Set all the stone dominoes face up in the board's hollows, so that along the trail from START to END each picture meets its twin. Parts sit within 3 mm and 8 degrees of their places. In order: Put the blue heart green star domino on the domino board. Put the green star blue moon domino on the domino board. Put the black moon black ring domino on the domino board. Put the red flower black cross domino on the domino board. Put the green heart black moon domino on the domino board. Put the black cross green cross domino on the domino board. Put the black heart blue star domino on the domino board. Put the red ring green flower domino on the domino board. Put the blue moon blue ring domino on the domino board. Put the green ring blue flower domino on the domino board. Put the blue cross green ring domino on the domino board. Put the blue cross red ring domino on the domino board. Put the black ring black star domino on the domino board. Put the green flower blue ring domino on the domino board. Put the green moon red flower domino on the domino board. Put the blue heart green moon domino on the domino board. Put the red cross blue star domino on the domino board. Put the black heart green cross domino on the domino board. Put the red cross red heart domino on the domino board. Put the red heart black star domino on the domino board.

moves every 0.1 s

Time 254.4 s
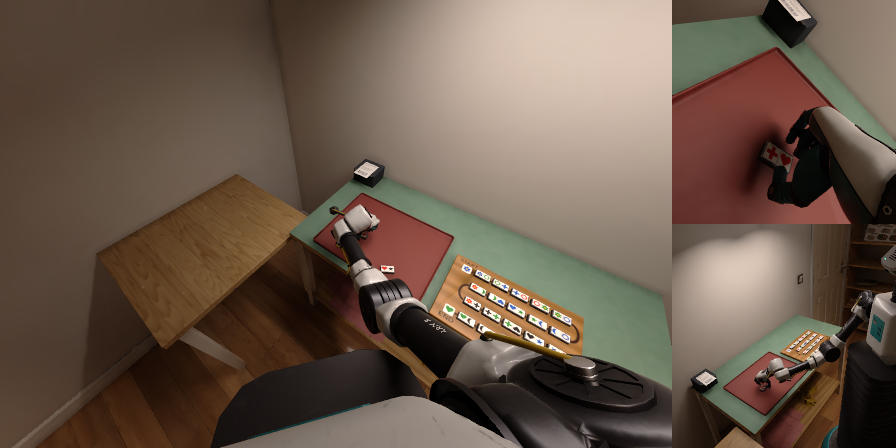C548 R523680397500600500546500589019t517523606i517571607m506543574r490540566l479539559e521614297

R499512499i501495500
R499507499i500495500m500500501r500500501
Rt500499500i500495500
Ri500499499r500500499
Rt500502498i501497498m500500498r500500497l500500498
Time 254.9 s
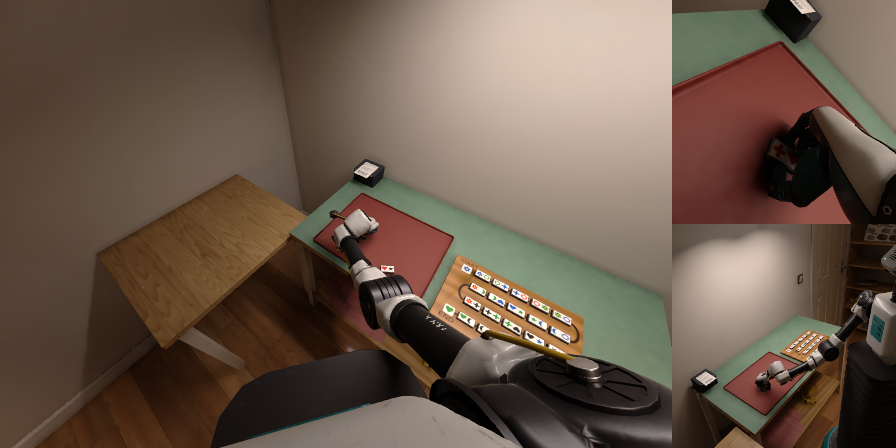C548 R523683398500600500546500589014t517525607i517566608m506543574r490540566l479539560e521613299

Rt500506498i501496498m500500497
Rm500500497r500500497l500500497
Rt500506498i501494498m500500497r500500497
Ri501493498m500500497r500500497l501501498
R500495499m500500497r500500497l501501498
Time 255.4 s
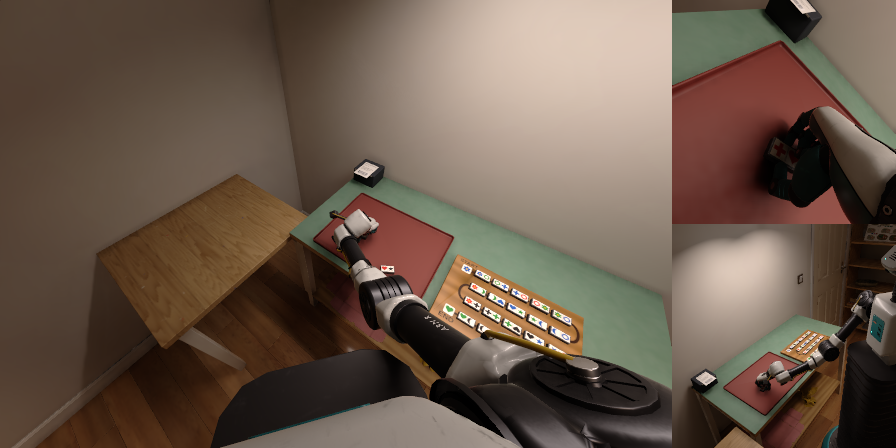C548 R523683398500600500546500589013t517527606i518566608m506543569r490540561l479540556e521613299

R500489499t500505498m500500497r500500497l500501498
R502482497500498500500
R507477493500494500500m500500497r500501497l500500498
R515476486500489500500
R521477480500483500500m500500497l500501498
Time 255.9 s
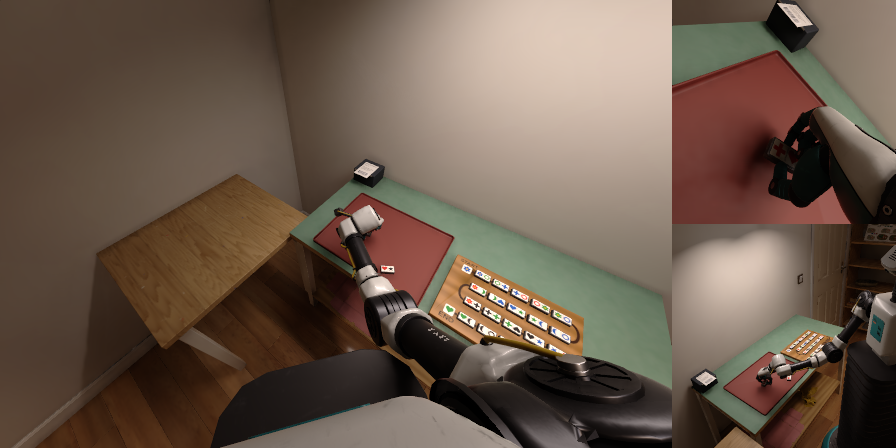C548 R526676395500600500539500592013t517527606i518566608m506543565r490541558l479541553e524619292

R527479475500477500500
R535485470500471500500m500501498r499501499l500501499
R541491465500466500500
R544495462500464500500
R543495462500464500500m500501500r500502499
